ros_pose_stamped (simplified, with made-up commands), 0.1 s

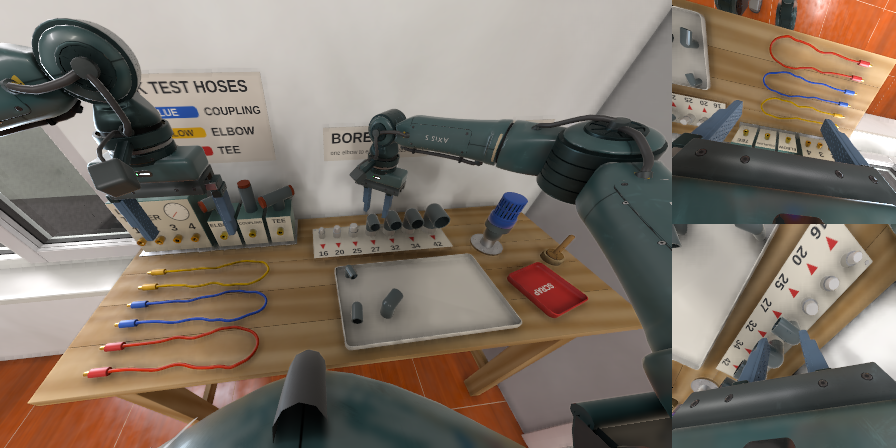R 570 -164 119, 0 0 -100, 63 78 0, 42. L 392 187 247, 0 0 -100, 0 100 0, 110. Base. Camera 113 -9 480, 75 -8 -66, -11 -99 0
right_pose: {position: {x: 0.5701, y: -0.1637, z: 0.1195}, orientation: {x: 0.332, y: 0.943, z: -0.001, w: 0.002}}
right_gripper: {position: 0.0418}
left_pose: {position: {x: 0.3915, y: 0.1872, z: 0.2471}, orientation: {x: 0.000, y: -1.000, z: 0.000, w: 0.000}}
left_gripper: {position: 0.1100}
base: {forward: 0.0000, left: 0.0000, turn_left: 0.000}

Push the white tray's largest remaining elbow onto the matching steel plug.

right_pose: {position: {x: 0.5401, y: -0.1621, z: 0.1202}, orientation: {x: 0.554, y: 0.832, z: -0.002, w: 0.001}}
left_pose: {position: {x: 0.3913, y: 0.1869, z: 0.2472}, orientation: {x: 0.000, y: -1.000, z: 0.000, w: 0.000}}
base: {forward: 0.0000, left: -0.0001, turn_left: 0.000}
